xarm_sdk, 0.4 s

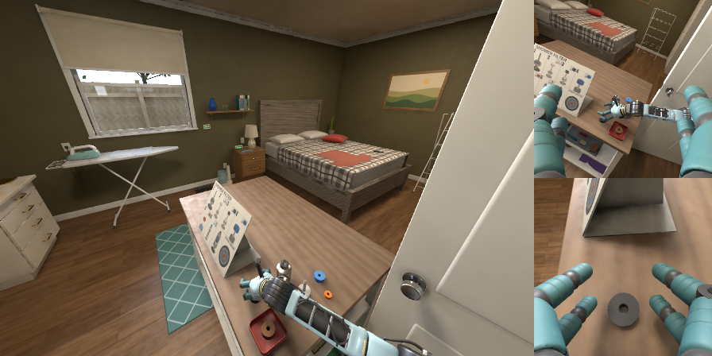R 561 -186 885, 75 7 -66, 9 -100 1, 55, tips 19 -36 131, 19 35 131, -19 36 131, -19 -35 131. L 379 184 1380, 41 -87 -27, -83 -48 28, 112, tips 19 66 131, 19 -66 131, -19 -66 131, -19 66 131. Base. Camera 136 -39 1517, 82 -39 -42, -43 -90 0
right.set_servo_cartesian([560.6, -186.0, 885.1, 179.6, -48.5, 5.7])
right.set_gripper_position(422)
right.move_thumb(18.9, -36.3, 130.7)
right.move_index(18.6, 35.4, 130.8)
right.move_middle(-18.6, 35.8, 131.1)
right.move_ring(-18.6, -35.4, 130.7)
left.set_servo_cartesian([379.1, 183.5, 1379.9, 134.1, -67.5, -16.4])
left.set_gripper_position(850)
left.move_thumb(18.6, 66.1, 131.0)
left.move_index(18.6, -66.2, 131.0)
left.move_middle(-18.6, -66.2, 131.0)
left.move_ring(-18.6, 66.2, 131.0)
base.move(0.0, 0.0, 0.0)

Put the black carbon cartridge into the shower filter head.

right.set_servo_cartesian([559.8, -186.9, 858.1, 179.7, -48.5, 5.6])
right.set_gripper_position(425)
right.move_thumb(18.9, -36.5, 130.7)
right.move_index(18.6, 35.7, 130.8)
right.move_middle(-18.6, 36.3, 130.6)
right.move_ring(-18.6, -35.8, 130.8)
left.set_servo_cartesian([379.2, 183.5, 1379.8, 134.1, -67.5, -16.4])
